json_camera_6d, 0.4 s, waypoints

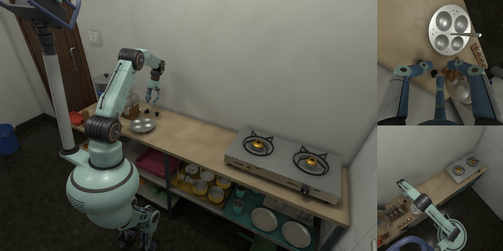R -264 -180 1527, -26 87 43, -96 -28 0, 34, tips 0 -25 146, 21 12 146, -22 13 147. Base. Camera 917, 1 -81 -58
{"arm": {"position": [-0.264, -0.180, 1.527], "rotation": [-0.120, 0.412, -0.903, -0.959, -0.283, -0.002], "gripper": 0.034, "thumb": [0.000, -0.025, 0.146], "index": [0.021, 0.012, 0.146], "middle": [-0.022, 0.013, 0.147]}, "base": [0.000, 0.000, 0.000]}

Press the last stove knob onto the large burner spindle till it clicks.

{"arm": {"position": [-0.336, -0.254, 1.598], "rotation": [0.244, 0.578, -0.778, -0.970, 0.135, -0.204], "gripper": 0.035, "thumb": [0.000, -0.025, 0.147], "index": [0.021, 0.012, 0.146], "middle": [-0.022, 0.013, 0.147]}, "base": [0.000, 0.000, 0.000]}
